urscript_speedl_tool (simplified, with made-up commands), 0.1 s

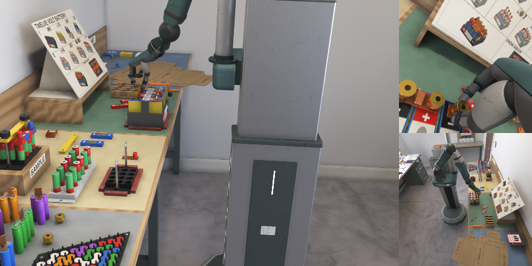R -206 478 1649, 0 100 0, -92 0 39, 6, tips 13 33 124, 17 63 125, 6 45 70. Base. Camera 1431, 1 37 93, 100 -4 0

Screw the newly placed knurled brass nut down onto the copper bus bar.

speedl(in_tool([0.000, 0.000, 0.000, 0.00, 0.00, 0.00]), a=5)
rq_move(236)
set_thumb([-0.014, -0.086, 0.016])
set_index([-0.015, 0.078, 0.018])
set_middle([0.000, 0.000, 0.000])
set_base([0.000, 0.000, 0.00])
